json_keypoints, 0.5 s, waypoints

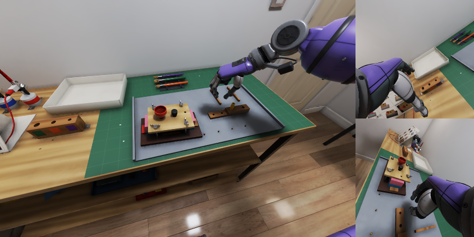R 508 -270 128, 4 5 -100, 50 86 6, 18, tips 16 31 123, 23 64 125, 6 65 124, -10 40 65. L 477 353 328, 0 0 -100, -100 0 0, 96, tips 15 12 123, 21 -106 124, 4 -106 125, -13 -107 122. Base. Head -14 48. Camera 178 -19 420, 65 -16 -74, -24 -97 0
{"right": {"points": [502.9, -275.8, 247.6, 498.5, -286.5, 126.6, 517.8, -253.5, 129.1], "thumb": [15.5, 31.1, 123.3], "index": [23.5, 64.2, 124.7], "middle": [6.4, 64.8, 124.4], "ring": [-10.2, 40.4, 64.6]}, "left": {"points": [477.0, 352.7, 447.6, 418.9, 352.6, 327.6, 534.9, 352.7, 327.6], "thumb": [15.1, 12.0, 123.1], "index": [21.1, -105.7, 124.2], "middle": [4.0, -106.2, 125.3], "ring": [-12.5, -106.9, 121.5]}, "base": [0.0, 0.0, 0.000], "head": [-0.244, 0.837]}

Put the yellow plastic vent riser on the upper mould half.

{"right": {"points": [508.7, -352.2, 217.7, 501.8, -364.7, 96.4, 524.5, -325.8, 99.5], "thumb": [14.7, 26.7, 124.8], "index": [24.1, 67.0, 125.8], "middle": [6.1, 66.5, 125.6], "ring": [-10.2, 40.4, 66.5]}, "left": {"points": [477.2, 352.8, 447.7, 419.1, 352.7, 327.7, 535.1, 352.8, 327.7]}, "base": [0.0, -0.1, 0.000]}
